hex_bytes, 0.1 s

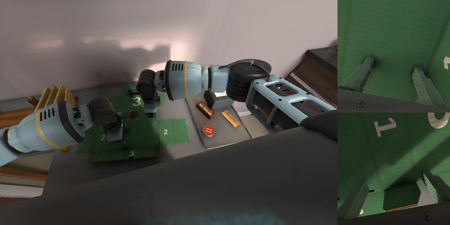R -87 517 354, -6 100 6, -10 -7 99, 90. L -198 540 235, 8 100 1, 15 0 -99, 67. Base. Head -14 56. Camera 1355, 0 82 57, 100 0 0

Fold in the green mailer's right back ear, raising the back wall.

79D7D87D78008008002E680080080080080080062D800800800800800
